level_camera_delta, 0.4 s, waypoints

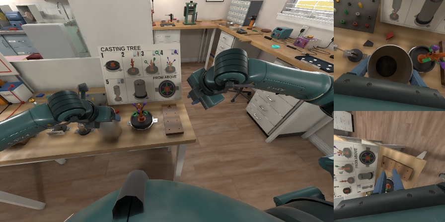R 96 287 361, -17 82 55, 51 55 -66, 19. L -249 375 338, -3 84 55, 100 0 5, 89. Base. Camera 461, 0 70 72, 100 0 0

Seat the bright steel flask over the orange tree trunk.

R500500500 L500482500500500500490
